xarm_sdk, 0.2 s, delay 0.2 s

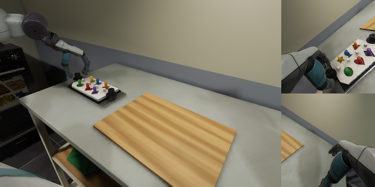R 383 -623 232, 1 0 -100, 94 -34 0, 119, tips 21 -14 152, 30 130 154, 6 130 155. L 758 223 58, 0 0 -100, -87 49 0, 52, tips 22 -22 153, 33 -94 155, 9 -95 154. Camera 175 -281 362, 83 24 -51, 29 -96 3
right.set_servo_cartesian([383.3, -622.6, 231.5, 179.8, -0.4, 69.9])
right.set_gripper_position(850)
right.move_thumb(21.3, -13.6, 151.9)
right.move_index(29.9, 129.6, 153.6)
right.move_middle(5.8, 130.3, 154.5)
left.set_servo_cartesian([757.6, 223.4, 57.5, 179.8, 0.1, -119.3])
left.set_gripper_position(372)
left.move_thumb(21.8, -22.0, 153.0)
left.move_index(33.3, -94.1, 154.6)
left.move_middle(8.6, -95.0, 153.9)

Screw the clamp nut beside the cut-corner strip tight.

right.set_servo_cartesian([382.9, -622.8, 231.4, 179.8, -0.4, 69.9])
right.move_thumb(21.2, -13.5, 151.9)
right.move_index(30.0, 129.5, 153.6)
right.move_middle(5.7, 130.2, 154.5)
left.set_servo_cartesian([781.0, 227.1, 57.9, 179.9, 0.1, -110.0])
left.set_gripper_position(371)
left.move_index(33.3, -93.9, 154.5)
left.move_middle(8.6, -94.9, 153.9)
